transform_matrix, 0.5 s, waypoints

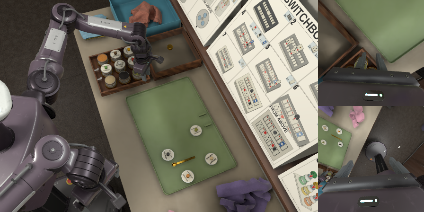R 335 -80 491, 0 0 -100, -48 -88 0, 110. L 353 572 104, 10 -3 -99, -30 -96 0, 30. Base. Camera 503 -262 1327, -5 48 -87, 99 12 1
right matrix: 0.878 -0.479 0.000 0.335 -0.479 -0.878 -0.002 -0.080 0.001 0.002 -1.000 0.491; gripper: 0.110
left matrix: 0.950 -0.295 0.103 0.353 -0.293 -0.955 -0.032 0.572 0.108 0.001 -0.994 0.104; gripper: 0.030
base: 0.000 0.000 0.000

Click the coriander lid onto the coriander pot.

right matrix: 0.878 -0.479 0.000 0.335 -0.479 -0.878 -0.001 -0.080 0.000 0.001 -1.000 0.491
left matrix: 0.938 -0.295 0.184 0.501 -0.289 -0.956 -0.059 0.452 0.193 0.002 -0.981 0.103
